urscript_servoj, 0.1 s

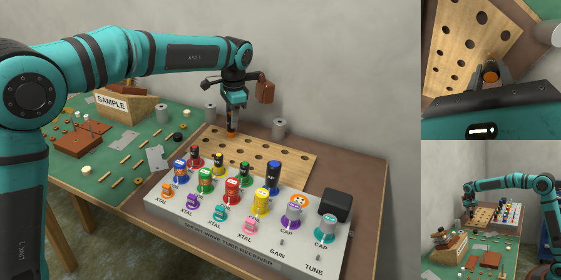R joints -4 15 91 0 74 31, 800 46 72, 0 0 -100, 46 89 0, 33. Camera 187 -498 598, 55 58 -59, 72 -69 -1
servoj([-0.0620, 0.2601, 1.5811, 0.0007, 1.2966, 0.5408])
rq_move(179)

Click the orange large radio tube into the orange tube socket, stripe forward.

servoj([-0.0262, 0.2310, 1.5657, 0.0009, 1.3331, 0.4468])
rq_move(255)
